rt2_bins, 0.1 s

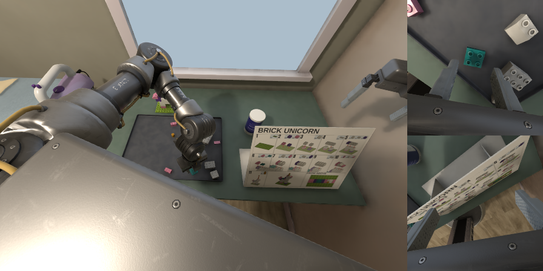R 543 -289 387, 0 0 -100, 0 -100 0, 110. L 303 154 60, 0 1 -100, 80 -59 0, 47. Head 23 58. Camera 113 24 695, 48 21 -85, 39 -92 0

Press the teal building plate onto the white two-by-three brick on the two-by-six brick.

0 128 128 128 128 128 128 0 128 128 128 128 128 128 145 128 128
